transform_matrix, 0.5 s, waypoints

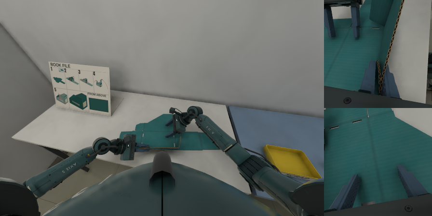R 470 -32 18, 1 62 -78, 100 -2 0, 70. L 349 80 38, 20 -79 -57, -94 0 -33, 11. Base. Head 0 46. Camera 108 0 579, 70 0 -71, 0 -100 0
right matrix: 0.018 1.000 0.014 0.470 0.782 -0.023 0.622 -0.032 0.623 0.000 -0.783 0.018; gripper: 0.070
left matrix: -0.257 -0.945 0.204 0.349 -0.609 -0.005 -0.793 0.080 0.750 -0.328 -0.574 0.038; gripper: 0.011
base: 0.000 0.000 0.000
head: 0.002 0.798

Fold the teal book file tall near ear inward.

right matrix: 0.019 1.000 0.018 0.470 0.789 -0.026 0.614 -0.033 0.614 0.002 -0.789 0.009
left matrix: -0.273 -0.947 0.170 0.350 -0.603 0.031 -0.797 0.081 0.749 -0.320 -0.580 0.039; gripper: 0.056
